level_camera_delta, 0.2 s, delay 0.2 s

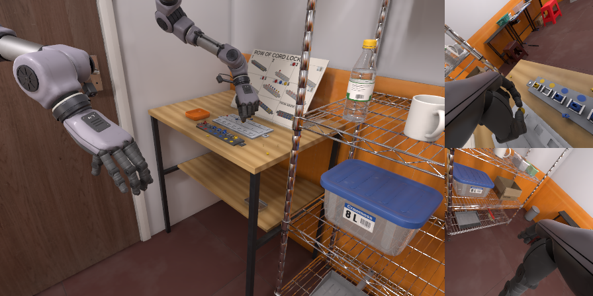R -205 303 478, 0 100 0, 94 0 -35, 96, tips 15 -12 123, 26 105 124, 5 106 125, -16 106 122, -40 102 103. L 78 415 1047, 1 100 0, -31 0 95, 0, tips 15 -35 109, 22 -55 110, 5 -44 67, -12 -41 59, -27 -39 54. Base. Camera 1273, 0 45 89, 100 1 0

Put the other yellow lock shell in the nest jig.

R500500500t500500500i500500500r500500500 L484498484500537501501t501496498i500504498m500500500r500500501l500500500 B500500500
